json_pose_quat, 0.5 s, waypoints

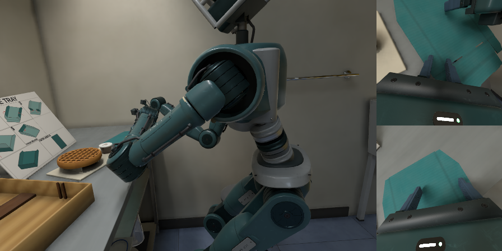R 589 -244 821, 69 -10 -72, -21 -97 -7, 90. L 478 -90 818, 50 -49 -72, -67 -74 4, 30. Base. Camera -39 760 1147, 31 -91 -26, -95 -31 -6
{"right": {"position": [0.589, -0.244, 0.821], "rotation": [0.007, 0.920, -0.112, 0.375], "gripper": 0.090}, "left": {"position": [0.478, -0.090, 0.818], "rotation": [0.154, 0.868, -0.325, 0.343], "gripper": 0.030}, "base": [0.000, 0.000, 0.000]}

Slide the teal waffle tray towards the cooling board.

{"right": {"position": [0.565, -0.239, 0.817], "rotation": [-0.042, 0.926, 0.018, 0.375]}, "left": {"position": [0.471, -0.084, 0.812], "rotation": [0.157, 0.866, -0.332, 0.340]}}
